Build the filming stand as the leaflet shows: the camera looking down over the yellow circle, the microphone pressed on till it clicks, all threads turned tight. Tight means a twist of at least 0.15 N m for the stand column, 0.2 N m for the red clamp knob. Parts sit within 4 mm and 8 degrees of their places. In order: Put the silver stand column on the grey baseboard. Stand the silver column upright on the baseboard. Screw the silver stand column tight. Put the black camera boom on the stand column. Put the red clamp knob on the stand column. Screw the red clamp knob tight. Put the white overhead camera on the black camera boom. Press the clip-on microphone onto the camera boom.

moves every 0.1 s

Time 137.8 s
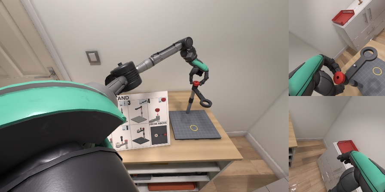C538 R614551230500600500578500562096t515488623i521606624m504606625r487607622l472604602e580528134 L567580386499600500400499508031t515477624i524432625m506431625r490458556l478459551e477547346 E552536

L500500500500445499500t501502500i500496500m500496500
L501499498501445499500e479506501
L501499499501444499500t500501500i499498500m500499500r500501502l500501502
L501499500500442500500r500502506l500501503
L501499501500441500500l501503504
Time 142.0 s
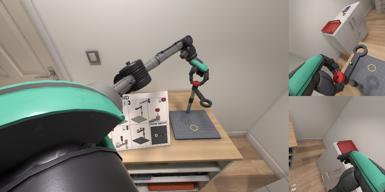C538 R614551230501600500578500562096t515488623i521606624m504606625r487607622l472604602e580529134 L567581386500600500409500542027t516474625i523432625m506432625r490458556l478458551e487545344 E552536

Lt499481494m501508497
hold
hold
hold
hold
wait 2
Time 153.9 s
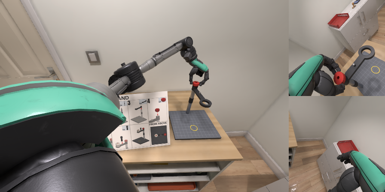C538 R614551230500600500578500562096t515488623i521606624m504606625r487607622l472604602e580529134 L568581386499600500402499518033t516478625i524430626m506430625r490457556l478458551e481547345 E552536

L499499499501448500500t501501500i500497500m500497500
L500498499501445499500
L501499499501444499500t500500499r500501502l500501501
L502499500500443499500t499500500r500500504l500501504
L501499501500441499500r500501503l500501503
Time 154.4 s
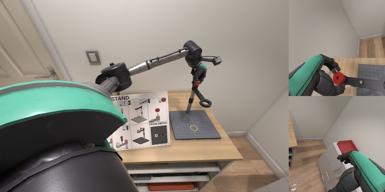C538 R614551230500600500578500562096t515488623i521606624m504606625r487607622l472604602e580528134 L568581386499600500422499437036t517479624i524428626m506428625r490458558l478459553e468548347 E552536

L501500501501441500500t499500500m501500500r500502506l501501505
L501499500501441501500r500502505
L500499500501441501500r500501505l501501504
L500499500501441501500t499500500r500500502l500500502e555493484
L500500499500441501500r500500502l500500502
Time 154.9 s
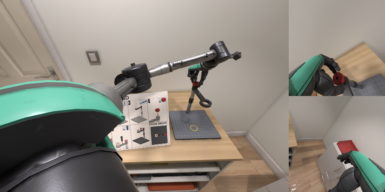C538 R614551230501600500578500562096t515488623i521606624m504606625r487607622l472604602e580528134 L568581386501600500523500403036t515479624i524428626m507428625r490460565l479461559e487547343 E552536

L500499499500444502500r500500501l500500501
L500500498500453502500
L499500498500463501500
L498500498500478501500
hold
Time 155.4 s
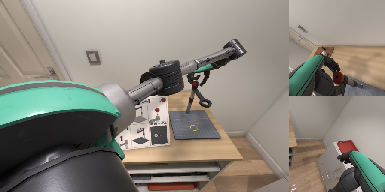C538 R614551230500600500578500562096t515488623i521606624m504606625r487607622l472604602e580528134 L568581386500600501577500436036t515479624i524428626m507428625r490460566l479461560e512541329 E552536

L499499499
hold
hold
L500500499500501500500t500495500i500506500m500505500
L500500499500502500500
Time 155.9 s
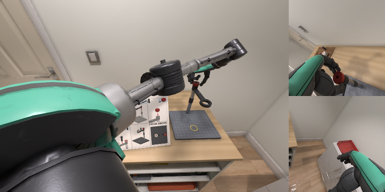C538 R614551230500600500578500562096t515488623i521606624m504606625r487607622l472604602e580528134 L568581386500600501576501435034t515478624i524429626m507429626r490460566l479461560e512540329 E552536

L499500500499502500500t500495500i500506500m500502500
L500500500499503500500t500500499i500502500m500501500
L500500500500504500500t500493498i499505498m500504498r500500499l500500499
L501500499500506500500t501486496i499508497m499508497r500500497l500500497
L501500500500516500500t501481495i499510497m499510496l501500497
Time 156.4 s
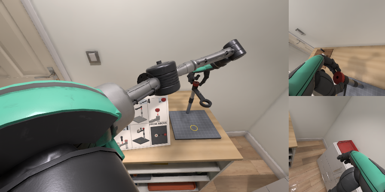C538 R614551230500600500578500562096t515488623i521606624m504606625r487607622l472604602e580528134 L568581386499600500571500429027t515474624i524433625m506432625r490460564l478461558e509542331 E552536

L501499500500529499500r500500497e464511525
L499499500500542499500t501484496m500509497r500500497l501499498
L499499500499551499500l501500498
L499499500499555499500t502483496r500500497l500500498e444508523
L500499500499556499500l500500498
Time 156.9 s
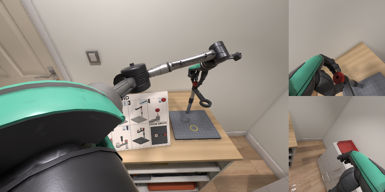C538 R614551230500600500578500562096t515488623i521606624m504606625r487607622l472604602e580529134 L568581386500600500499500400026t516474624i524433625m506432625r490460560l479460554e487548343 E552536

L500500499500557499500r500499497l500500498
L500500500500557499500e457499509
Re499497500 L499500500499557499500t500483495r500499498l500499498
L499500500499556499500
L499499500499555499500
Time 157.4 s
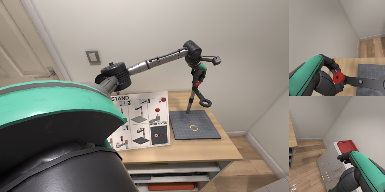C538 R614551230500600500578500562096t515488623i521606624m504606625r487607622l472604602e580528134 L567581385499600500416499446026t515474624i524433625m506432625r490459557l479459552e468548347 E552536

L499500501499555498500r499499499l500499499
L500500501499555498500
L500499501499555498500
L500499501499549499500
L500500500499540499500
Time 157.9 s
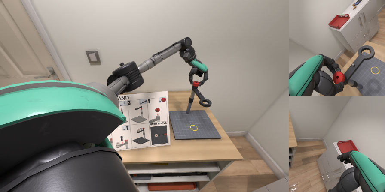C538 R614551230501600500578500562096t515488623i521606624m504606625r487607622l472604602e580528134 L567581386500600499405501532026t516474624i524433625m506432625r490458556l478459551e479547345 E552536

L500499500500524499500
L500499499500510500500
hold
hold
hold
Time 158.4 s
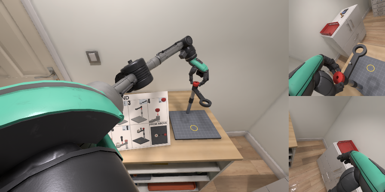C538 R614551230500600500578500562096t515488623i521606624m504606625r487607622l472604602e580528134 L567581386500600499411501545026t516474624i524433625m506432625r490458556l478459551e488544343 E552536

L500499500500502500500t499490498i499505499m500504499r500499500
Lt500499500i500501500m500501500r500499500
L500500500501489501500t500501500i500499500m500499500r500501500
L500500500502473501500t500501500i500498500m500498500r500501500
L499500500502458501500t500501500m500497500
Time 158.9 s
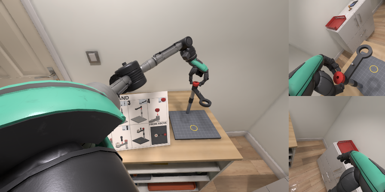C538 R614551230500600500578500562096t515488623i521606624m504606625r487607622l472604602e580528134 L567581386499600500403499524031t515477624i524431626m506431625r490459556l478459551e482546345 E552536

L500500500501450500500t500502500i500498500e454506508
L501500500500446499500i500498500
L501500499500444499500t500501500e480505501
L501499499500443499500l500500501
L501499500501442500500i500499500m500499500r500502503l501502503
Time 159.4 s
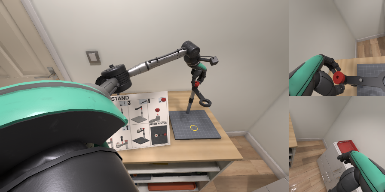C538 R614551230500600500578500562096t515488623i521606624m504606625r487607622l472604602e580528134 L567581386500600500424500435035t515478624i524429626m506429625r490459556l478459551e468549347 E552536

L501499501501441500500r500501506l501502505
L501500500501441500500r500500505l500501503
L501500500500441500500m501500500r500500503l500499504e545494492
L500499500500441501500r500500502l500500503
L500499500500441502500r500500502l500500502
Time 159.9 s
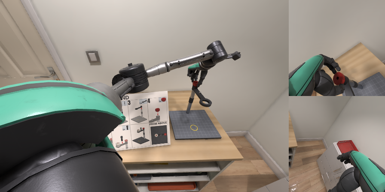C538 R614551230501600500578500562096t515488623i521606624m504606625r487607622l472604602e580528134 L567581386501600500515500401036t515479624i524428626m507428625r490460563l478460558e485548344 E552536

L500500499500442502500r500500502l500500501
L500500498500449502500r500500502l501500501
L500500498500458501500
L499499498500473501500r500500501
L498500498500487501500r500500501l500501501
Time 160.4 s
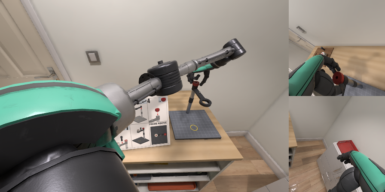C538 R614551230500600500578500562096t515488623i521606624m504606625r487607622l472604602e580528134 L567581386500600500576500435036t515479624i524428626m507428625r490460565l479460559e510541330 E552536

hold
L499500499
hold
Lt500496500i500505500m500504500
L500500500500502500500t500495500i500506500m500505500
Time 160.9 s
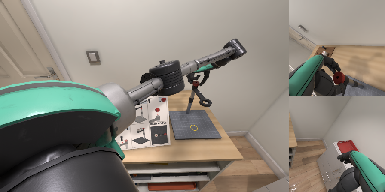C538 R614551230500600500578500562096t515488623i521606624m504606625r487607622l472604602e580528134 L567581386500600501577500436031t515477624i524431626m507430625r490460566l479461560e512541329 E552536

Lt500495500i500506500m500505500
L500500500499503500500t500498500i499502500m500501500
L500500500499503500500t501486497i499507498m499506498r500500499l500499499
L500500500500504500500t502475492i498512496m499511495r500500497l501500497
L500500500500507500500t502469489i498516495m499514494l501500497e488502509
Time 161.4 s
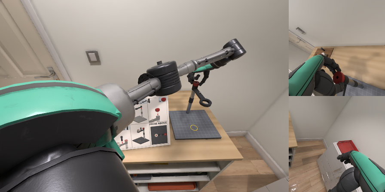C538 R614551230500600500578500562096t515488623i521606624m504606625r487607622l472604602e580528134 L567581386500600500574500432027t516475624i524433626m506432625r490460565l479461558e510542330 E552536

L500499500500518500500t501475492i498513496m500511496r500500497l501499497
L500499500500527500500t500477492i498512496m500510496r500500497l501500497
L499499500500532499500t500476492i498513496m500511496r500500497l500500498
L499499500499531499500t500478492i498512496r500500497l500500498
L500499500499525500500t500474491i498514496m500512495r500499497l500500498
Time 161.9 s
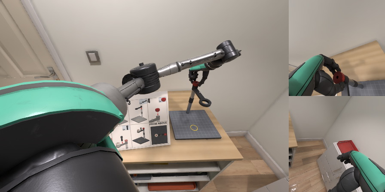C538 R614550230500600500578500562096t515488623i521606624m504606625r487607622l472604602e580529134 L567581386500600500534500406026t518474624i524433625m505433625r490460559l479460554e495546340 E552536

L500499501500520500500t499471489i498515495m500512495l500499498
L501499501500518499500r500499498l500499498
L501499501500516499500
L501499501500512500500t498471489r499499499l500499499
L501499501500509500500t497471489
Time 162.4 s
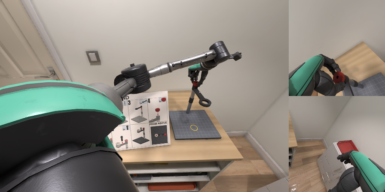C538 R614550230500600500578500562096t515488623i521606624m504606625r487607622l472604602e580529134 L568581386500600500509500400025t519474624i523433625m505434624r490459557l478459551e487548343 E552536

L501499501500507500500
L501499501500506499500t496471489r500499499
L500500500500498500500
hold
Lt495471489r500499499
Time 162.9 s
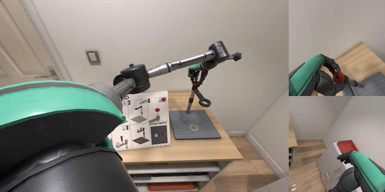C538 R614551230500600500578500562096t515488623i521606624m504606625r487607622l472604602e580529134 L567581386500600500507500400025t518473624i524433625m505434624r490458556l478459551e486548343 E552536

hold
hold
L500500501500504500500
L500500501500508500500t495472489
L500500500500510500500
L500500500500511500500
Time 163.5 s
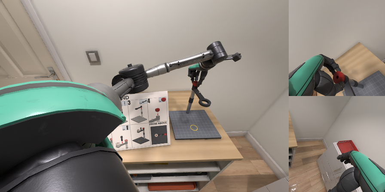C538 R614551230500600500578500562096t515488623i521606624m504606625r487607622l472604602e580529134 L567581386499600500500500400025t518473624i524433625m505434624r490457556l478459551e484549344 E552536

L500500501500511500500t493472489
L500500500500499500500
hold
hold
hold
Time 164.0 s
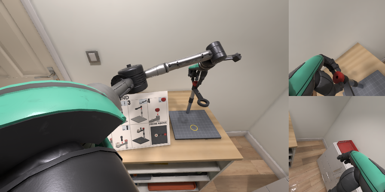C538 R614551230500600500578500562096t515488623i521606624m504606625r487607622l472604602e580529134 L567581386500600500498500400025t516473624i524433625m505433625r490457556l478459551e484549344 E552536

hold
L499500500500502500500
L500500500500503500500
L500500500500504500500
L500500500500504500500
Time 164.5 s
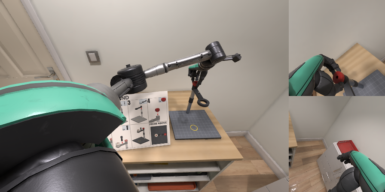C538 R614551230500600500578500562096t515488623i521606624m504606625r487607622l472604602e580529134 L567581386499600501495501400025t516473624i524433625m505433625r490457556l478459551e483549344 E552536

L500500500500504500500t494472489m502513495
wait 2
L500500500t493472490m500512496
hold
Lt496485496i499508498m500506498
L500499500t501500500i500500501m501500500
L500498500t501501500i500499500m501499500
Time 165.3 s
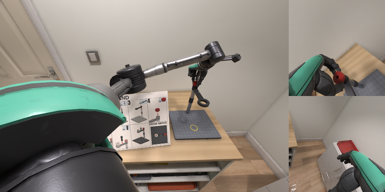C538 R614551230500600500578500562096t515488623i521606624m504606625r487607622l472604602e580529134 L567581386499600501492501400028t517475624i524432626m506432625r490457556l478459551e482549344 E552536

L500496500t500501500i500499500m500498500
L500491500t499501499i500498499
L500482500t499502499i500498499m500498499
L500473500t499509500i500492500m500492500r500501504l500501502
L500467500t499513500i500487500m500486500l501502505
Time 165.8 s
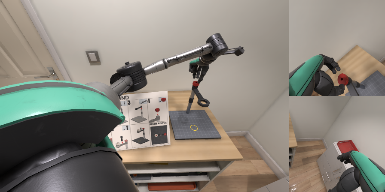C538 R614551230500600500578500562096t515488623i521606624m504606625r487607622l472604602e580529134 L567573386499600501492501400041t515482624i524426625m506425625r490458558l478459552e483547345 E552536

L499466500t499512501i500488501r500502507l500501504
L499467501i500493500m500493500
L488472508500498500500r500499503l500500502
L471478519500495500500r500500502e482488506
L455492528500493500500r500500502
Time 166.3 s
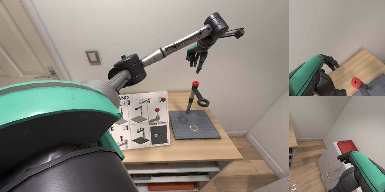C538 R614551230500600500578500562096t515488623i521606624m504606625r487607622l472604602e580529134 L562560389499600501495501400060t515491625i524416625m506416625r490459564l478460557e482540346 E552536

L446511531499492500500r500501502l500500502
L445529529499492500500
L448540525500492500500
L452546522500493500500l501500501
L453547521500493500500
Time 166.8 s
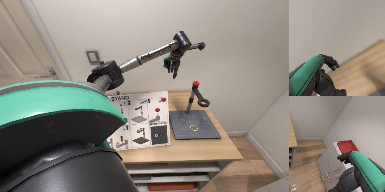C538 R614551230500600500578500562096t515488623i521606624m504606625r487607622l472604602e580529134 L534576404500600500509500400060t515491625i524416625m506416625r490460566l478460559e460546348 E552536

L452547521500493500500
L451547521500493500500
L448544520500493500500l500501500e464499493
L444538518500494500500e463492492
L439529515500496500500e460489489
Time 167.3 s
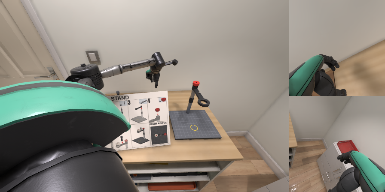C538 R614550230500600500578500562096t515488623i521606624m504606625r487607622l472604602e580529134 L508598414500600500521500402060t515491625i524416625m506416625r490460566l479461559e441547344 E552536

L435521511500497500500
L432515509501498500500
L431513508500498500500
L433513507500498500500
L436514507500498500500
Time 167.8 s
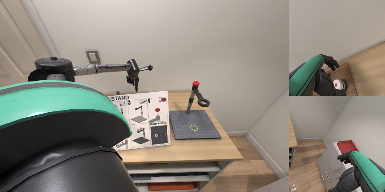C538 R614550230500600500578500562096t515488623i521606624m504606625r487607622l472604602e580529134 L474607418500600500524500403060t515491625i524416625m506416625r490460566l479461559e422537336 E552536

L446518506500498500500
L460523505
L477526503
L490524501
L498517500
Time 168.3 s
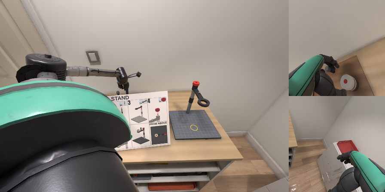C538 R614550230500600500578500562096t515488623i521606624m504606625r487607622l472604602e580529134 L459617420500600500526500403060t515491625i524416625m506416625r490460566l479461559e418534333 E552536

L501508500
hold
hold
hold
L500508500
L499516499500499500500
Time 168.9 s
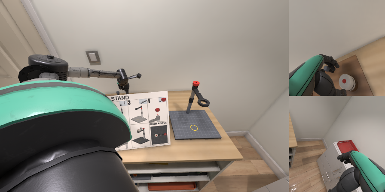C538 R614550230500600500578500562096t515488623i521606624m504606625r487607622l472604602e580529134 L459620420500600500526500403060t515491625i524416625m506416625r490460566l479461559e419535334 E552536

L499522498
L499521499
L500519500
L500514500501500500500
L500508499
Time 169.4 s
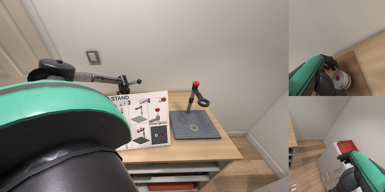C538 R614550230500600500578500562096t515488623i521606624m504606625r487607622l472604602e580529134 L459630420500600500526500404060t515491625i524416625m506416625r490460566l479461559e421539335 E552536

hold
L500500500
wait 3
Lt500498500i500503500m500503500
Lt500496500i500505500m500505500
Li500505500
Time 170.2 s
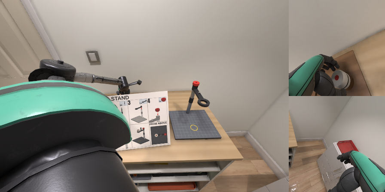C538 R614550230500600500578500562096t515488623i521606624m504606625r487607622l472604602e580529134 L459631420500600500527500404056t515490625i524419625m506418625r490460566l479461559e421539336 E552536

Lt500496500i500505500m500505500
Lt500496500i500505500m500505500
Lt500496500i500505500
Lt500496500i500505500m500504500
Lt500500499i500505500m500504500
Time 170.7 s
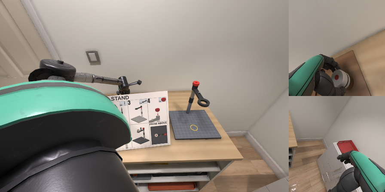C538 R614550230500600500578500562096t515488623i521606624m504606625r487607622l472604602e580529134 L459631420500600500527500404045t515485625i524426625m506425625r490460566l479461559e421539336 E552536

Lt500501500i499500500m500504500
Lt501495500i499501500m500501500
Lt501488499i499503500m500501500r500500498l500499498
Lt501483498i500507499m500503499r500500497l501500497
L500498500m500505498r500500497l501499497
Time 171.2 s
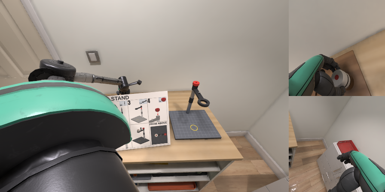C538 R614550230500600500578500562096t515488623i521606624m504606625r487607622l472604602e580529134 L459631420500600500527500404042t515483625i524426626m506426625r490460564l479461557e421539336 E552536

L500488500t501484497i499510498m500508498r500500497l501499498
L501475500r500500497l501499498
L508461497r500500497l500500498
L518455493500501500500r500500497l500500498
L532457487500502500500
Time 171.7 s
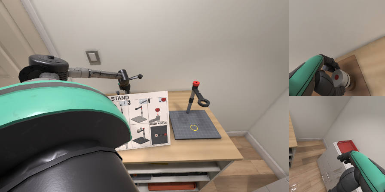C538 R614550230501600500578500562096t515488623i521606624m504606625r487607622l472604602e580529134 L462618418500600501526501403041t515483624i524427626m506427625r490460560l479460554e418534333 E552536

L543464483499503500500r500499497l500499498
L551470481499504500500
L553473481
L553473480500503500500r499499499l500499499
L552472479500503500500
